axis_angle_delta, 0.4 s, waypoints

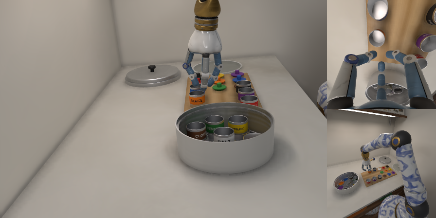R 563 106 91, 11 -5 -99, -89 43 -12, 25, tips 0 -21 146, 17 10 146, -18 10 147. Base. Camera 547 1025 388, 13 -92 -37, -99 -10 -10

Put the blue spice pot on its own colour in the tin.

position: -0.1 -9.6 -1.3; rotation: -0.11 -0.23 0.97 6.5; gripper: 2.4; thumb: 0.0 -0.1 0.0; index: 0.0 0.0 0.0; middle: 0.0 0.0 0.0
base: 0.0 0.0 0.0
